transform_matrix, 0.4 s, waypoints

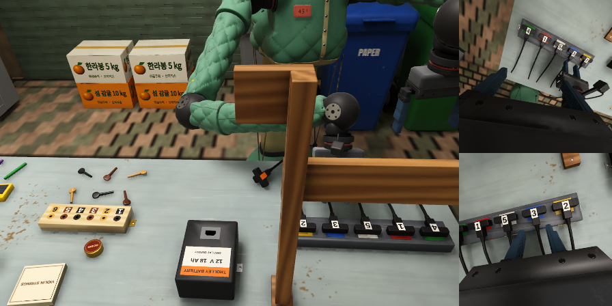R 919 -155 88, 48 -9 -87, -19 -98 0, 42. L 924 5 289, 0 0 -100, 0 -100 0, 110. Camera 1476 -444 699, -78 6 -62, 11 99 -4
right matrix: 0.856 -0.185 0.483 0.919 -0.160 -0.983 -0.093 -0.155 0.492 0.002 -0.871 0.088; gripper: 0.042
left matrix: 1.000 0.001 -0.002 0.924 0.001 -1.000 0.003 0.005 -0.002 -0.003 -1.000 0.289; gripper: 0.110

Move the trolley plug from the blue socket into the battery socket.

right matrix: 0.852 -0.184 0.490 0.925 -0.159 -0.983 -0.094 -0.156 0.499 0.002 -0.866 0.079
left matrix: 1.000 0.000 -0.002 0.924 0.000 -1.000 0.004 0.005 -0.002 -0.004 -1.000 0.289
